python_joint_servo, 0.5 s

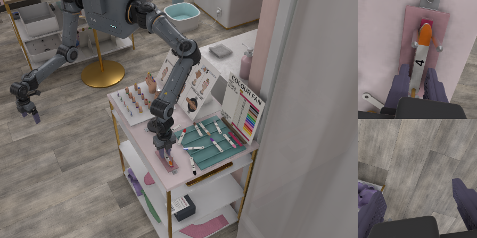R joints 16 1 3 76 -6 -92 3, 526 -261 697, 0 0 -100, 0 -100 0, 94. L joints 83 70 -108 73 -66 5 153, 442 583 816, 0 -1 -100, 86 -51 1, 24. Torso joints 478. Base. Camera 1297 1164 2097, -60 -36 -71, -51 86 0
right.servo_j([0.282, 0.010, 0.050, 1.323, -0.103, -1.605, 0.053])
right.gripper.move(0.094)
left.servo_j([1.456, 1.228, -1.888, 1.273, -1.148, 0.089, 2.674])
left.gripper.move(0.024)
torso.move(0.478)
base.move(0.000, 0.000, 0.000)

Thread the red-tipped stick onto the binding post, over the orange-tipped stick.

left.servo_j([1.553, 1.285, -1.850, 1.343, -1.281, 0.069, 2.550])
